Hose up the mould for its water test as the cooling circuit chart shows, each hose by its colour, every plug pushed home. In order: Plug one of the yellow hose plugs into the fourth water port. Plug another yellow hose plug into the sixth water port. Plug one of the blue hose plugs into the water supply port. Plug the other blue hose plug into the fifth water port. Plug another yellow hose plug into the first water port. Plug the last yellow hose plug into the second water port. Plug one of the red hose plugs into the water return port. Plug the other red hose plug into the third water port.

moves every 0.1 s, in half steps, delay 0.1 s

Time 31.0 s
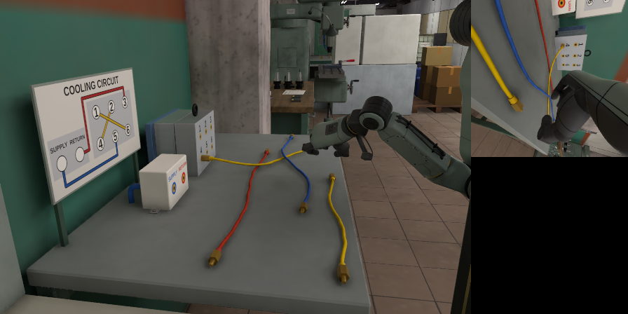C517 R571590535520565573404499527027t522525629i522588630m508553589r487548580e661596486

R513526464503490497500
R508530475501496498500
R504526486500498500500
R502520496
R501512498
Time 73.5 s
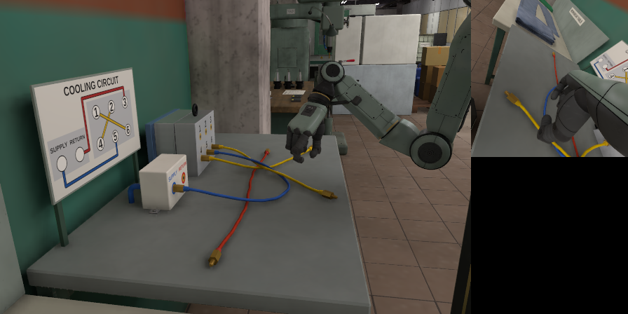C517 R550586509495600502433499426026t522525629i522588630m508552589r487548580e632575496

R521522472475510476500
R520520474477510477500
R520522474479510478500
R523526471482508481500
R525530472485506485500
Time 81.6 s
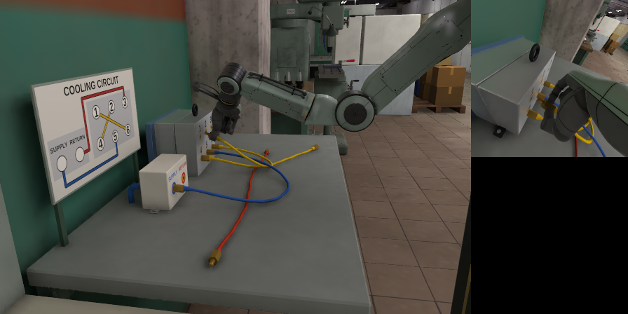C517 R482580554469595506520500598004t523539628i526570630m508554575r487552568e579548501

Rt503512495i500487493m500500499
Rt502508497i501491496
hold
hold
R499498502500496496500m500500501
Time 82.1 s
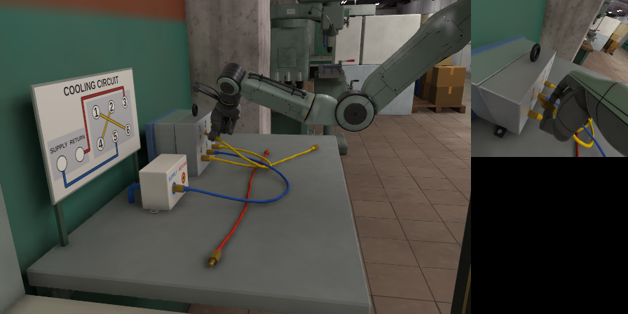C517 R482580554469595506520500598005t524538629i524570630m508554575r487552567e579548501

R497498503498492490500
R494498504497490488500
R494498504497488486500
R497498503497488486500
R495496502497490486500
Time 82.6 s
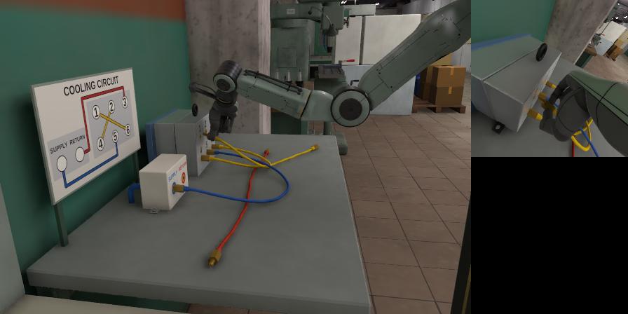C517 R481580554477597502513500599005t524538629i524570630m508554575r487552567e576545503

R494498504498494488500
R492498503
R490500502500498500500t500510496
R488498502
R490498502500500504500
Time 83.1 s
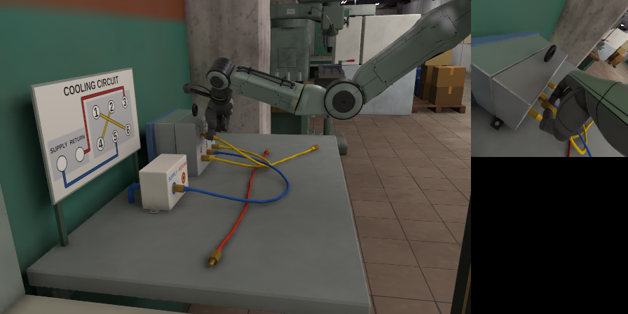C517 R479580555484599500507501600005t525538629i524570630m508554575r487552567e572541504

R488496502501500507500t501511496i502490495
R488498503501500507500t502513494i502488493r500500501
R486498503501500507500t503515493i503486492
R485498500499500506500t503517492i503484491
R483498499t504519491i504483490
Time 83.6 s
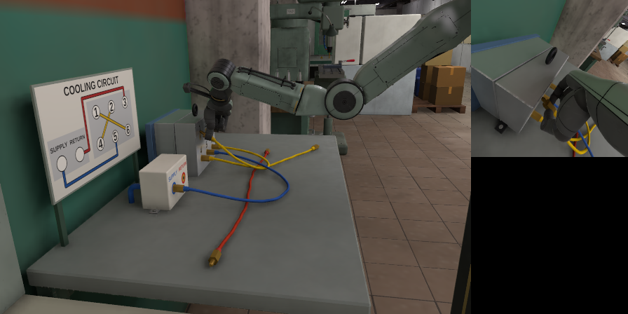C517 R477580555480598501507501600005t523538629i524570630m508554575r487552567e573541504

R483498499t503520490i503482489
R479496498
R477498497
R477498499
R479498498500500500500
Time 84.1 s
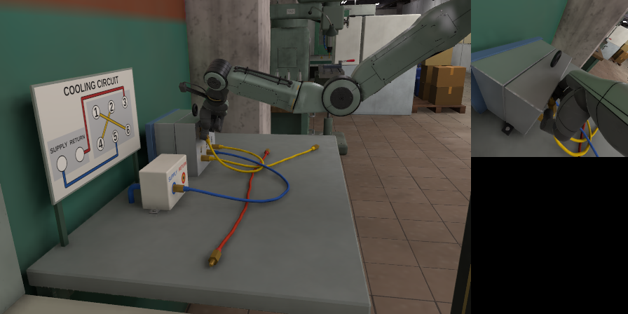C517 R473580555478598501507501600004t523539628i524570631m508554575r487552568e570538504

R476498496
R483498499
R497498501
R502498501
hold
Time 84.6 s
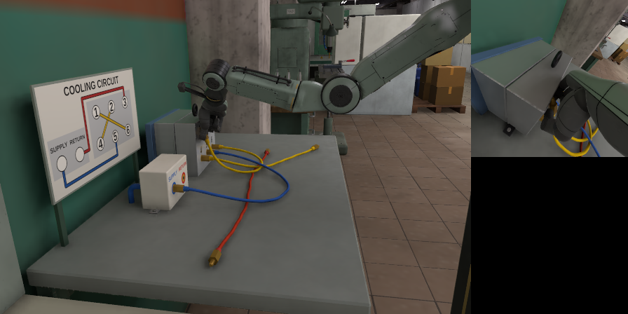C517 R473580555477597501508501600004t523539628i524570631m508554575r487552568e570538504

hold
R507498499t502519490
R514500497
R517502496
R517500496
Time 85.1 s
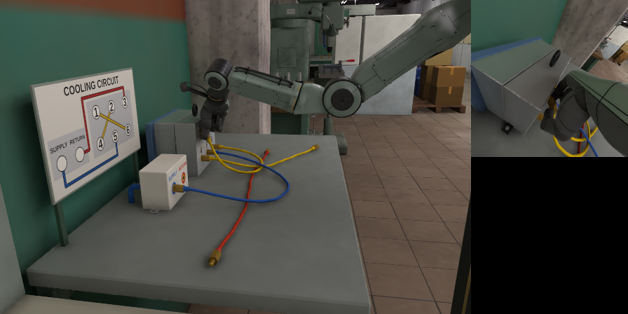C517 R474579554478597501507501600004t523539628i524570631m508554575r487552568e572540504

R514498497
R512500498
hold
R502500501
Rt501515493i503484491r500500499
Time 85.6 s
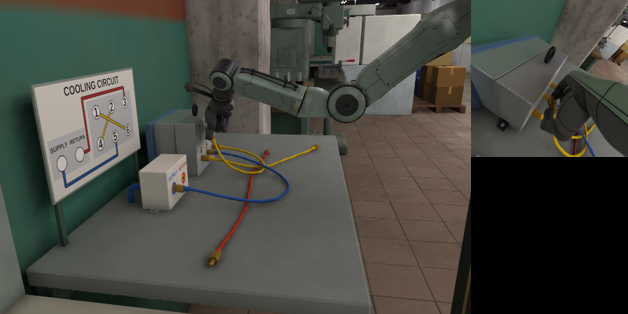C517 R478580554478598501507501600004t523539628i524570631m508554575r487552568e574543504

Rt500511496i502488494m500500499r499501498
Rt500508497i502491495
Rr499500500
R501500498r500499501
R506500492
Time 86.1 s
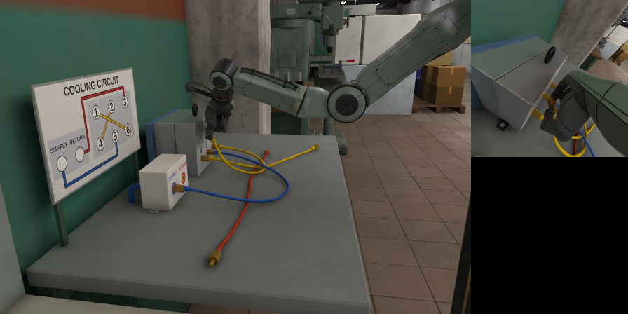C517 R478580554478598501507501600004t522539628i524570631m508554575r486553566e574543504

R510502482
R516504472
R521506461501500503500
R526508450500498504500
R532508442500496504500t501510496i502490494m500500501
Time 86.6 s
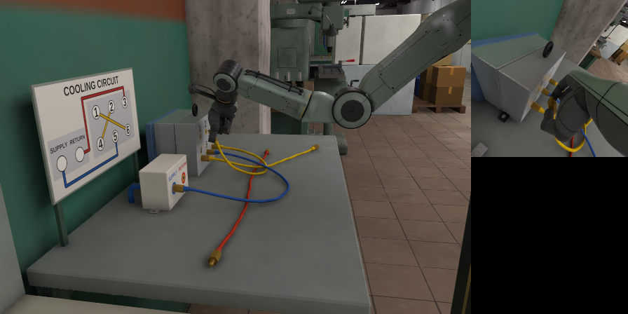C517 R481580548477597501507501600004t522539628i525570631m508554574r486552567e578547500

R538512431501496507500t501512495i502488493
R543522425501496509500t501514494i502486492
R538540431501494509500t502516493i503485491
R527558446501494507500t502518492i503483490
R512572468501496507500t502517492
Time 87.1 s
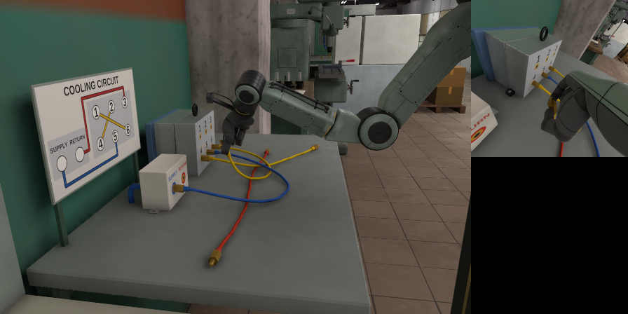C517 R491586529470595501503500600004t522539628i525570631m508554575r486552567e593560491

R498574490499496506500t503512495i498487493m500500499r500501499
R487566501t504507498i495490495
R478552501498498504500t502504498i497496497
R476538501t502507497i500493495m500499502r500499501
R478528499t502510495i502492493
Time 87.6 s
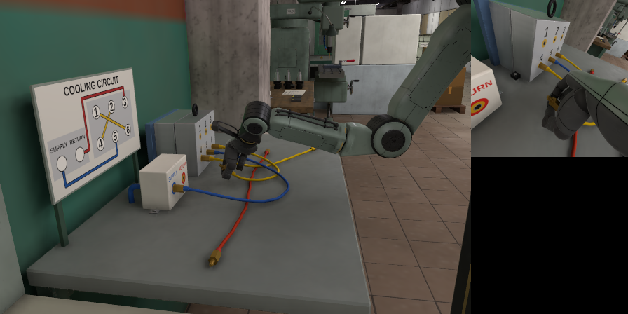C517 R489604525466594500500500600000t522544627i525563629m508555573r486553566e598563489

R483520499t502512493i502490492
R489514500t502514492i502490492
R494508499t501512493i500492494
Rt502514491i500491493
R498502499
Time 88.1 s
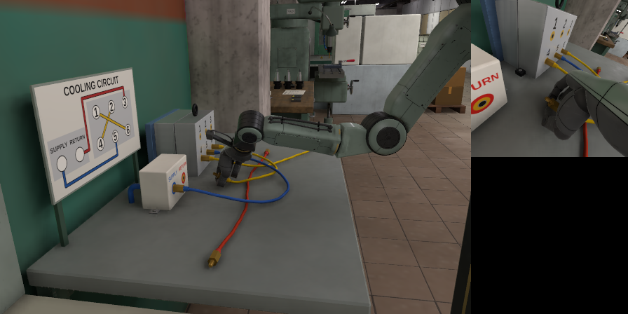C517 R486609525466594500500500600000t523545627i527561628m508555572r486552567e595562490

Rt502519490i501486492
hold
Ri503486491
Rt502519490i503486491m500500503
Rt501510494i501495495m500497504r500499503
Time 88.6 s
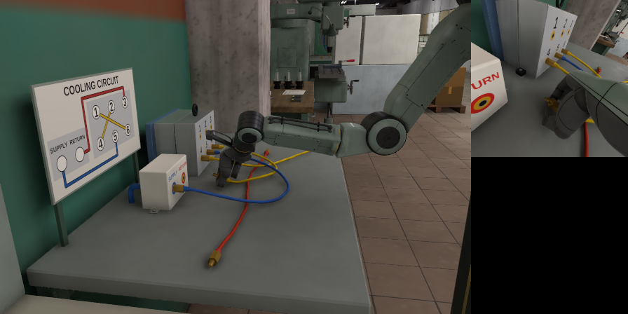C517 R485609525466594500499500600000t523546628i526560629m508555572r486552567e595562490

Rt500493499i498513500m500496509r500499506
Rt500481500i497526501m500498512r501496509
Rt500479500i497526501m500499517r501497508
Rt500485499i497520500m500501513r500499506
Rt500491501i499507500r500501504
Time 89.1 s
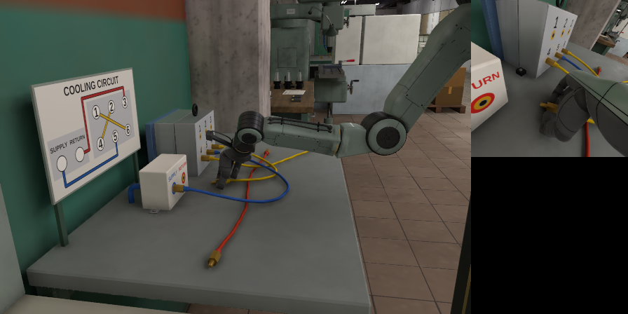C517 R485609525466594500500500600018t522530629i523582630m508552583r487548576e595562490

Rt500498500i500501500m500501504
Rt500501500r500500501
Ri500498500
hold
hold
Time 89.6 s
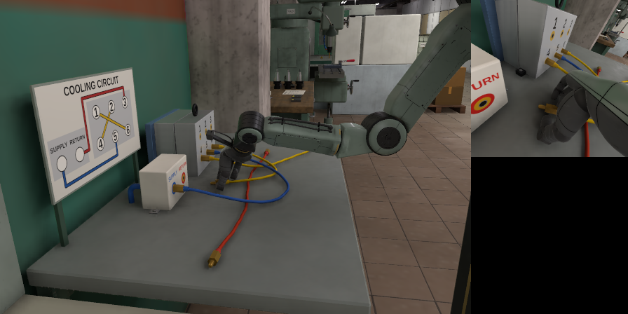C517 R485609525465594500500500600027t522524629i522589630m508552590r487549580e595562490

R500498500
R499486502
R499476502500502500500
R500472500m500500499
R498476499
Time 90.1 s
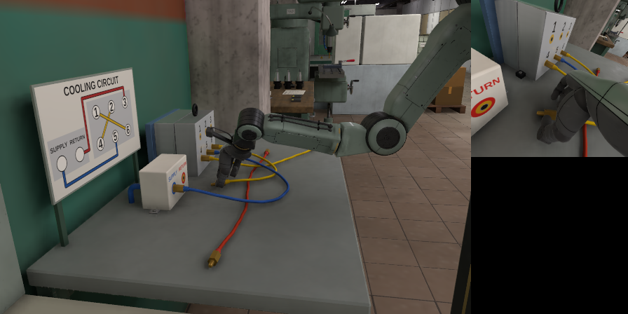C517 R485606525465594500500500600027t522524629i522588630m508553591r486548580e595562490

R498486499
R500494500m500500499
hold
hold
R500500500502500501500
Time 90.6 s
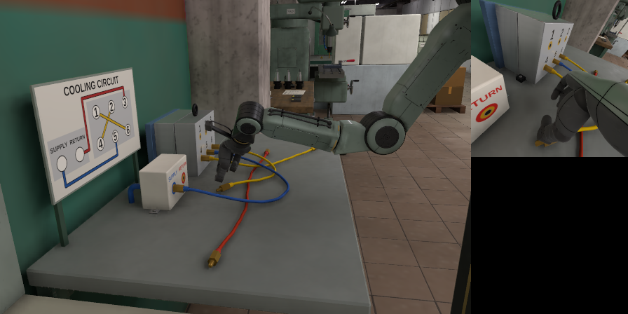C517 R485602525465594500501500600027t522524629i522588630m508553590r486548580e594561490

R501500498502498501500
R502500494500494500500
R506498492500490500500
R507498490500484500500
R507500490500478500500
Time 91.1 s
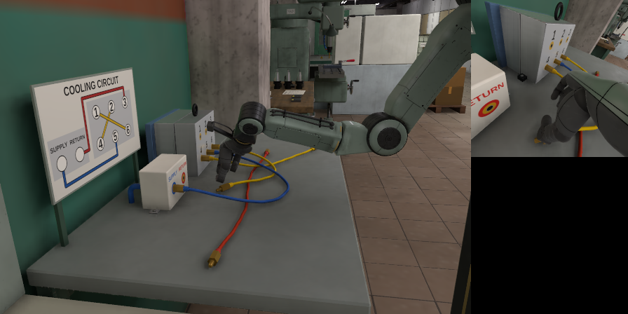C517 R486602524465594499496499600027t522524629i522588630m508553590r486548580e596562489

R507500488500472500500
R508498486500468500500
R509500484500466500500
R509500484500466500500
R507498483500466500500
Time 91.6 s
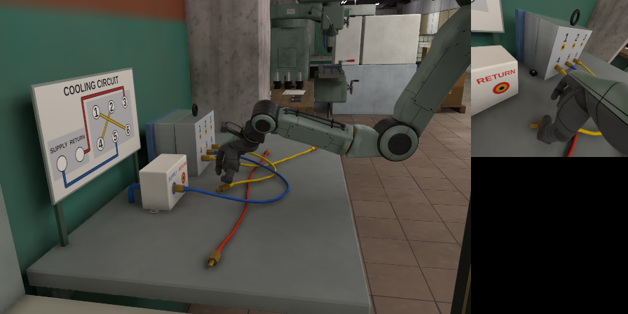C517 R488602520467594490469499595027t522524629i522588630m508553590r486548580e604567490

R507500483500468500500
R506500487498472499500
R507500490498476499500
R504500491500480500500
R504500491500484500500
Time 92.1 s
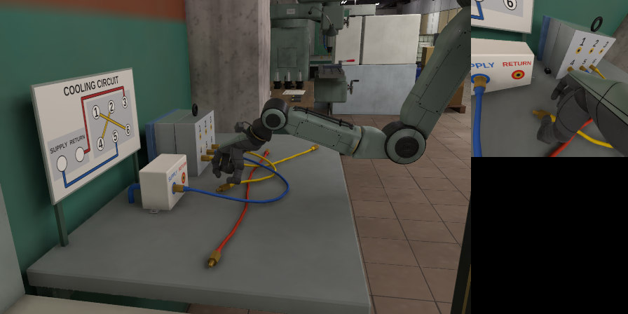C517 R490602515472594481443500582027t522524629i522588630m508553590r486548580e610569492

R504500491499490502500
R505500493499494502500
R504500495500496500500
hold
hold
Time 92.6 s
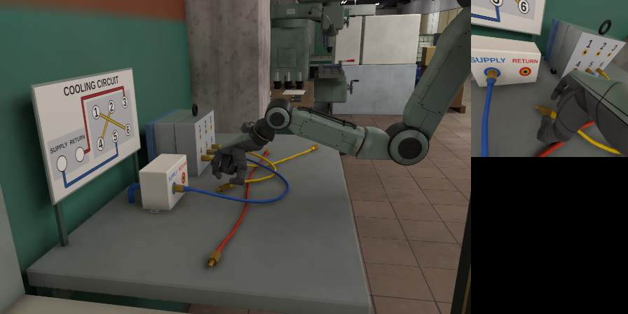C517 R491602513473594479435499576027t522524629i522588630m508553590r486548580e612570492

R500516500497502497500t500501500i500499500
R500530500493506495500t500505500i501496500
R497532501i501495500
R499528502496502498500t500505500
R502518501i500496501
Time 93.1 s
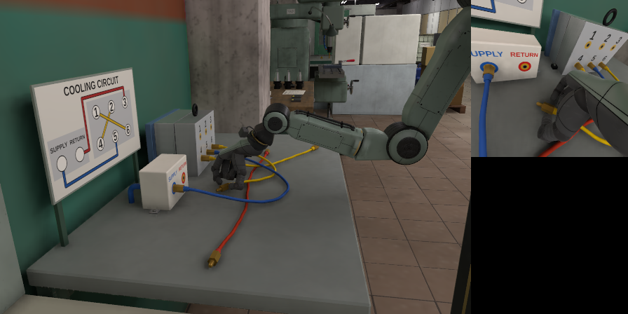C517 R491607513475594476437503578022t522528629i523584630m508553590r486548580e611569492

R501508498t500502500i500496501
Rt500502500i500496501
Rt500502500i501495500
R501504498501500498500t500503500i501495500
Rt500503500i500495500
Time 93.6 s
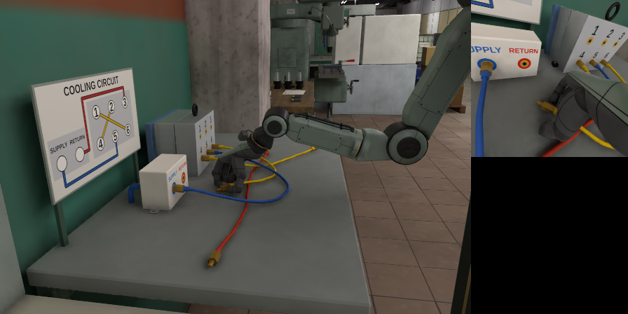C517 R491609513475594476438504578015t522531629i523579630m508553589r486548580e611569493

Rt500499500i500496501
R502502501i500496501
Ri501496501
R500500500i501495500
R501500498i501495500
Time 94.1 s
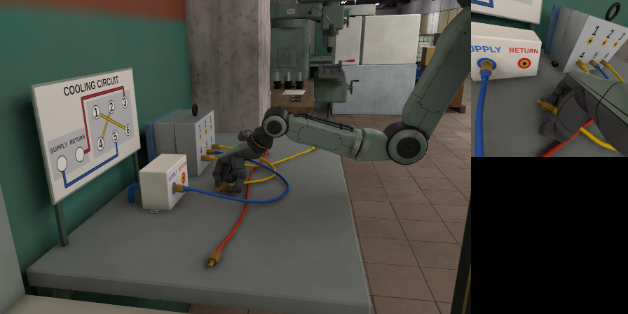C517 R491609513476594476438504578011t522532629i524572631m508553589r486548580e611569493

Ri500495500
Ri500495500
Rt501508497i501494496m500500499r500500498
Rt501516494i502489492m500500496r500500496
Rt502522491i504484488
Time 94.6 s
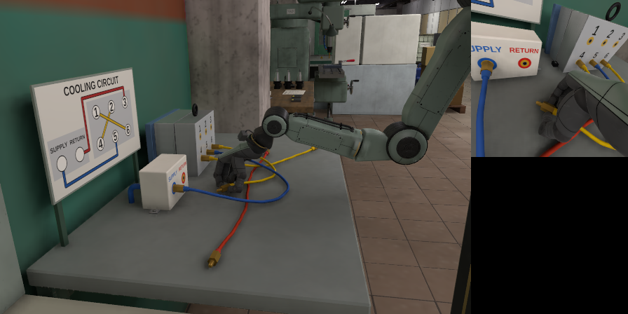C517 R491609513476594476438504578008t523532629i525566631m508553589r486548579e611569492

Rt501518491m500500496r500500496
Rt501519491i504480488m500500496r500500497
Rt501515493i504483491m500500496r500500497
Rt501511495i503486493m500500496r500501497
Rt501507497i502489495m500500496r500501497
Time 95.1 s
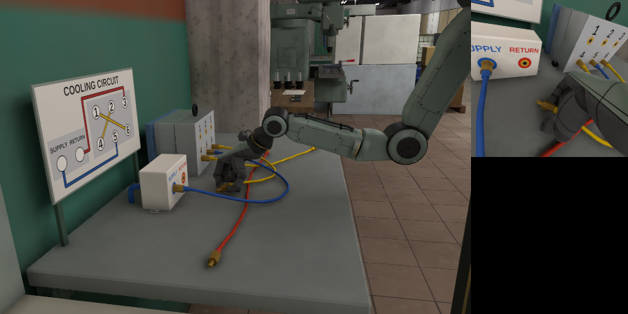C517 R491609513476594476438504578004t522537629i525567631m508553583r486549574e611569492

R500498500r500501497
R499490502m500500497r500501497
R499480502m500500497r500501497
R500466504500502500500
R501454507500506500500i502488493m500501498r500502498
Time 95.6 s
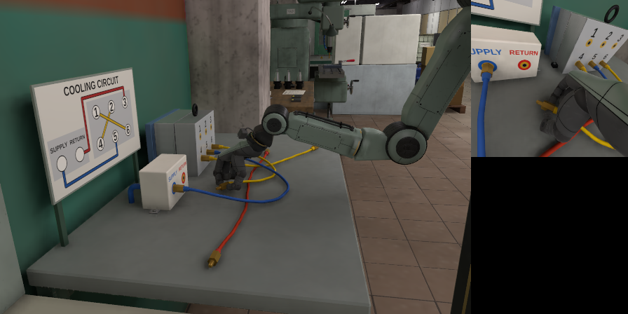C517 R491608513476594476438504578005t523536629i524568632m508553578r486550569e610569493

R501446509500516500500
R500444511502524501500t501510495i503486492
R500444520503530499500t500512494i503484491
R504446530501534498500t501514493i504483490
R503450543501536498500t502516492i503481488
